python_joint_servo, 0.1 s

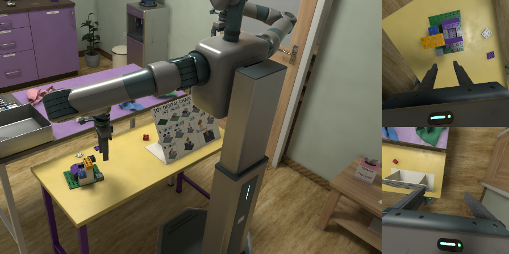R joints 106 76 -89 124 -78 101 -131, 443 -420 466, 0 0 -100, 0 -100 0, 128. L joints 65 73 -104 126 59 -64 134, 378 397 126, 0 0 -100, 96 -28 0, 52. Torso joints 824. Base. Camera -763 1055 1134, 57 -62 -54, -69 -72 9
right.servo_j([1.843, 1.324, -1.562, 2.158, -1.362, 1.761, -2.287])
right.gripper.move(0.128)
left.servo_j([1.134, 1.279, -1.824, 2.192, 1.034, -1.122, 2.346])
left.gripper.move(0.052)
torso.move(0.824)
base.move(0.000, 0.000, 0.000)

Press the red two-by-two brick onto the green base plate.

right.servo_j([1.843, 1.324, -1.562, 2.158, -1.362, 1.761, -2.288])
left.servo_j([1.184, 1.136, -1.817, 2.225, 1.051, -1.218, 2.420])
